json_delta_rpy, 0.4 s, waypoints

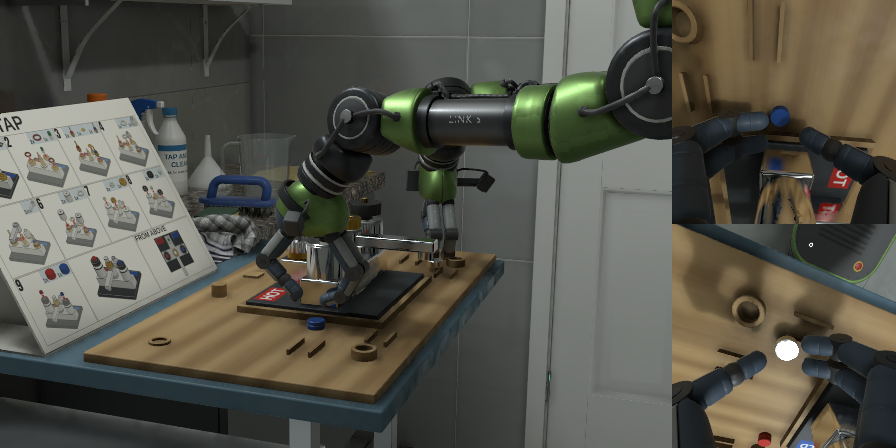R 400 -183 35, 0 0 -100, -43 90 0, 30, tips 0 -24 129, 12 23 131, -12 23 131. L 470 140 45, 0 0 -100, 100 0 0, 26, tips 0 22 129, 12 -22 131, -12 -21 130. Base. Camera 52 1174 379, 34 -92 -21, -94 -35 0

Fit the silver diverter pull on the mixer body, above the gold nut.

{"right": {"position": {"x": -0.8, "y": 0.0, "z": -19.2}, "rotation": {"roll": 0.0, "pitch": -0.1, "yaw": 0.0}, "grip": 0.13, "thumb": {"thumb_x": 0.0, "thumb_y": 7.6, "thumb_z": 0.0}, "index": {"index_x": 0.0, "index_y": -5.7, "index_z": -0.8}, "middle": {"middle_x": 0.0, "middle_y": -6.6, "middle_z": 0.0}}, "left": {"position": {"x": 0.0, "y": 0.0, "z": -0.1}, "rotation": {"roll": 0.0, "pitch": 0.0, "yaw": 0.1}, "thumb": {"thumb_x": 0.0, "thumb_y": -0.1, "thumb_z": 0.1}, "index": {"index_x": 0.0, "index_y": -0.1, "index_z": 0.1}, "middle": {"middle_x": 0.0, "middle_y": 0.2, "middle_z": -0.7}}, "base": {"forward": 0.1, "left": -0.1, "turn_left": 0.0}}
